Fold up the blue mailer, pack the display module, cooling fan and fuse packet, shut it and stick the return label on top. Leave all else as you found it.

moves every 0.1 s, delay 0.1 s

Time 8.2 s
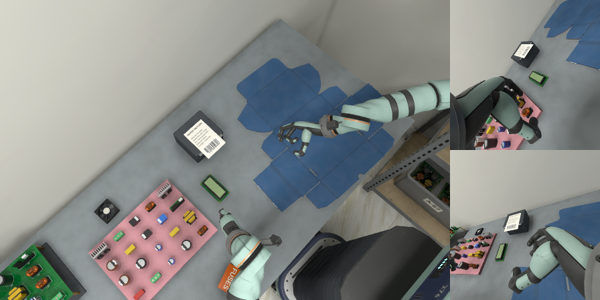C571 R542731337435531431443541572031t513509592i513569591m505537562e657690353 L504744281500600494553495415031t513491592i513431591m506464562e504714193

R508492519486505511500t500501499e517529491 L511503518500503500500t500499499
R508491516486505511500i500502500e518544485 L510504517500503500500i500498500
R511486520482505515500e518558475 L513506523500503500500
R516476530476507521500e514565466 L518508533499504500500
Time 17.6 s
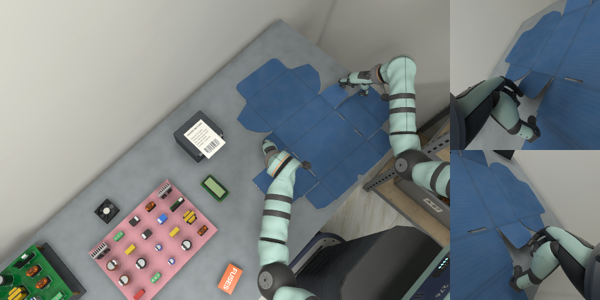C571 R606764396500600492412504548030t513510591i513568591m505537562e628732321 L535765337508600498531495405029t512490591i513432592m506464562e527719242

R483487486488498513500 L518485513511501486500
R481490485488498512500 L520489515510501487500
R480493483490499510500e484493496 L521493516508501489500
R478497481494499506500i500503502 L523497517504501493500
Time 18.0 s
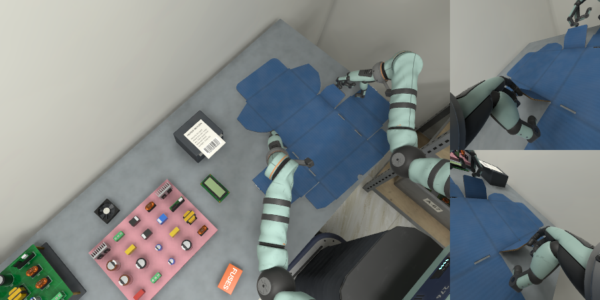C571 R598758390481595476412494547030t513510591i513569590m505537562e622728321 L543759344527595514530505405030t512490591i513430591m506464562e530721242

R477499480 L524499518
R478503480i500501501e496509482 L523504517i500500501
R480508480i500500501e506515483 L522508515501500500500
R482515483500500500500i500499500e513516486 L519514513i500501500
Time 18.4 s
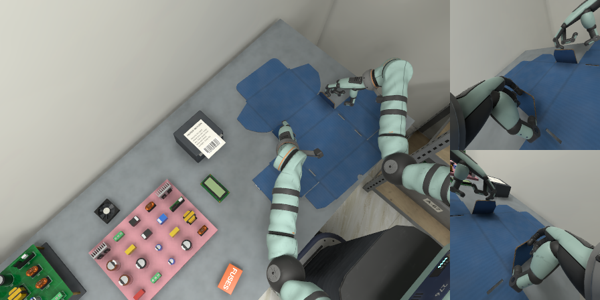C571 R588760382478594473412493547031t513510591i513571592m505537562e620732313 L553760352531594515530506405031t512490591i513428592m506464562e538719250

R484520485i500498500e516515489 L516519512i500502500e517490517
R489521489e517512493 L512520508i500502500e512489515
R493519492e515509497 L507518505i500502500e510491512
R496510495i500499500e508505499 L503510502i500502499
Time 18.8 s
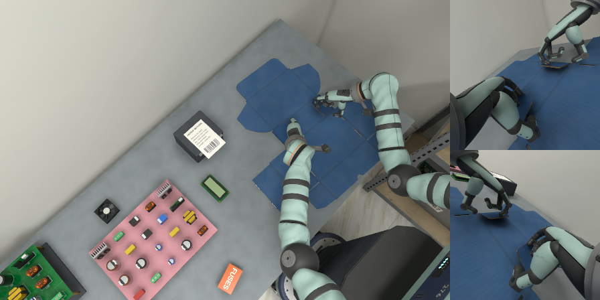C571 R582769377479594472412494546031t513510591i513570592m505537562e626738309 L559769357531594516530506405030t512490591i513430592m506464562e544715256

R499502498i500499499
hold
Li500501500
hold
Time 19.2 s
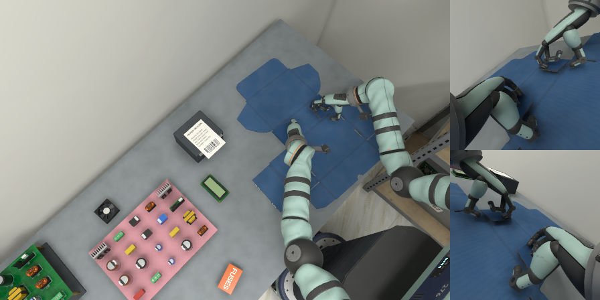C571 R581771376478594472412493546030t513510591i513569591m505537562e627738309 L559771358531594516530506405030t512490591i513432591m506464562e544715257

L501498498
hold
hold
Li500499500
R500497498
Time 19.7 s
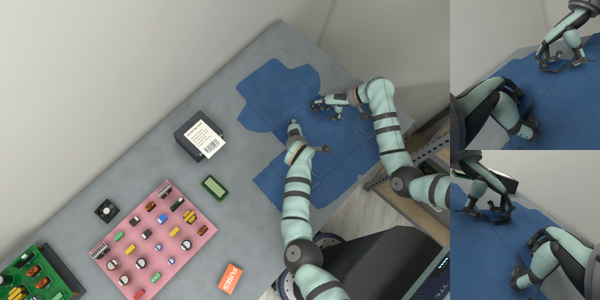C571 R581771376478594472412493546030t513510591i513568591m505537562e627738309 L559771358531594516530506405029t512490591i513432591m506464562e544715257

R500496497
hold
hold
R504487495501500498500e507504499 L503487494499500502500e489496498
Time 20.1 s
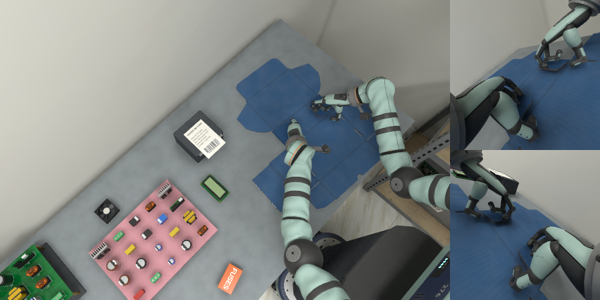C571 R581770376478594473412493547030t513510591i513568591m505537562e627738309 L559771358531594516530506405030t512490591i513432591m506464562e544715257

R510476491503500496500e516508497 L507476487497500504500e480495494
R522471488505500494500e527511498 L507471474495500506500e475499487
R534470487506500493500e539512501 L506470463494500507500e473502482
R543477489506500493500e551511505 L501477454493500507500
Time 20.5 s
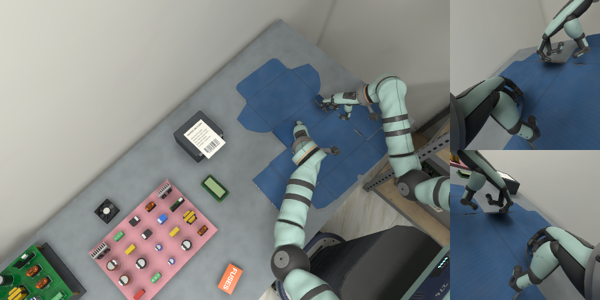C571 R591759372486597480412497547030t513510591i513568591m505537562e639743307 L562760348523597510530503405030t512490591i513431591m506464562e533715251

R549486493506500493500e560507507 L497486448493500507500
R552492494505499493500e558503504 L495492447493501507500e481513471
R553495493505499493500 L495495447493501507500
R552501490505500493500 L499502446493500507500
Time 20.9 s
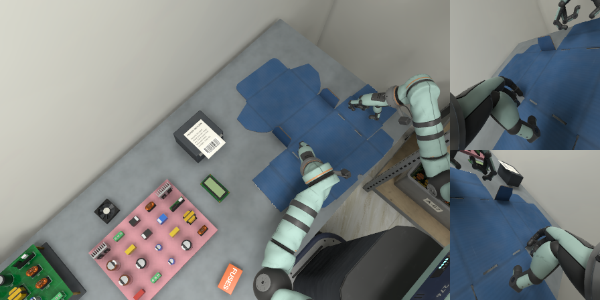C571 R614756370497599489411503546030t513510591i513568591m505537562e662746307 L560756325512599501530498405030t512490591i513431591m506464562e524720238

R551509486505500493500 L503509446493500507500
R548516483505500493500e526507470 L506516448493500507500
R544521482505500493500e518507465 L509522451494500506500
R536522484504500494500e514505468 L509523460495500505500
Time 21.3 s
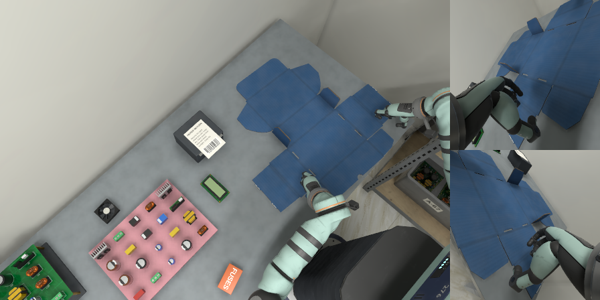C571 R635763363507600497412508547030t513510591i513568591m505537562e675748294 L562763302502600493531493405030t512490591i513431591m506464562e521727225

R526519487503500496500e509502474 L507520471495500504500
R514516492e506501483 L505517483
R505513497e506500492 L502514493
R501512498500500499500e506499496 L501512498
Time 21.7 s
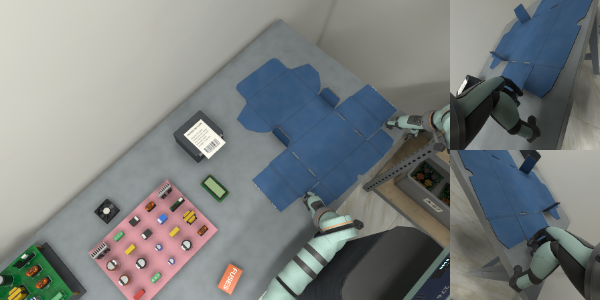C571 R643771360510599500412509547030t513510591i513568591m505537562e678749286 L564771294498599489531490405030t512490591i513431591m506464562e523730221

R500509498e505499497 L500509500
R500504498e503499498 L501505499
hold
hold
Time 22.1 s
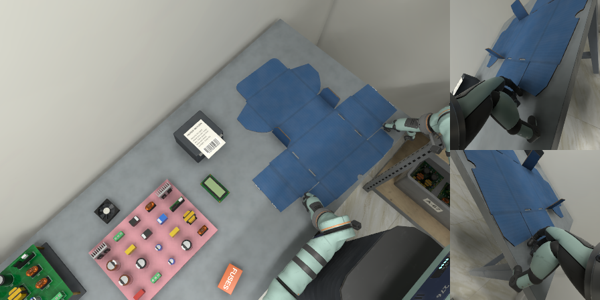C571 R643774360511599500412510547030t513510591i513568591m505537562e680749285 L564774294498599489531490405030t512490591i513431591m506464562e523731220

L500500499
R499499499
R497498498 L502500500i500500501
R495498496i500501501 L503500502
R494498496 L504499503i500500502
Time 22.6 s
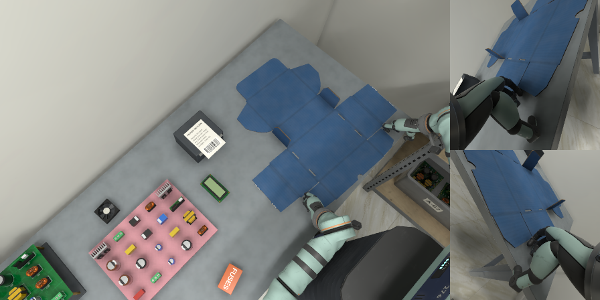C571 R642773359511599500412510547030t513510591i513568591m505537562e679749285 L565774295498599489531490405029t512490591i513432591m506464562e524731221

R495498496 L504499502500501500500
R497498497 L502500501i500498502
R497498497i500501500 L502499500
R497493497 L503494500
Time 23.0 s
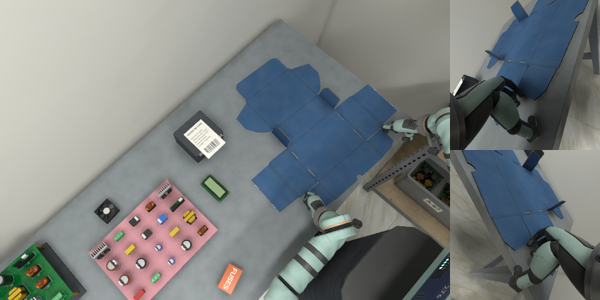C571 R641773358511599500413510548029t513510591i513567592m505537562e679749284 L565774296498599489531491405028t512490591i513434592m506464562e524731221

R497487497 L504489501i499496501
R496484496498499503500i500503500 L504484502502501497500i500496500
R494483495495499507500 L506482503505501493500i500495500
R492481493492499510500 L509481505508501490500
